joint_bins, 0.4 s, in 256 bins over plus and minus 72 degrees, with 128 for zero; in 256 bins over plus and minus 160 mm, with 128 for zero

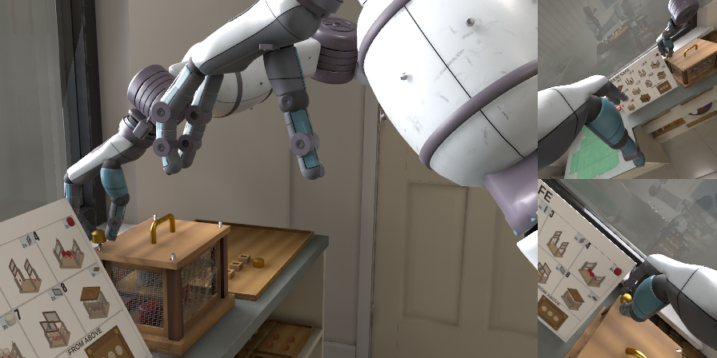R joints 134 3 -106 75 77 -63 68, 838 225 201, -3 0 -100, 98 18 -3, 17, tips 21 39 153, 33 78 154, 9 77 154. L joints 11 79 65 121 90 -103 19, 459 546 411, 0 1 -100, -100 2 0, 119, tips 21 14 152, 30 -130 154, 6 -130 154. Torso joints 428. Base. Camera 230 1171 543, 30 -93 -23, -95 -31 0

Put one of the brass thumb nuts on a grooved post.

128 128 128 129 128 128 129 5 126 128 128 128 127 128 128 128 128 128 128 128 128 128 128 128 255 128 128 128 128 128 128 128 128 128 128 128 128 128
